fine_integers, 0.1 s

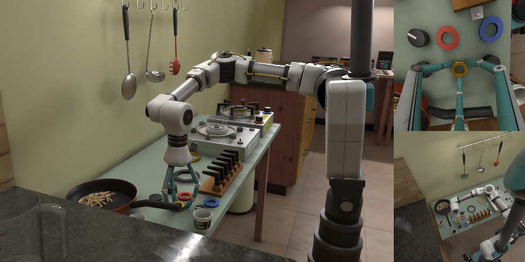R 490 121 796, 0 0 -100, -67 74 0, 38, tips 0 -25 200, 22 13 200, -22 14 200. Camera 142 1017 1357, 29 -90 -31, -95 -31 1
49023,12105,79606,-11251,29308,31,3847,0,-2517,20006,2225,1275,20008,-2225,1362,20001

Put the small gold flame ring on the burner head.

49020,12106,79603,-11250,29311,21,2146,0,-1080,19542,226,128,19298,-281,105,19294
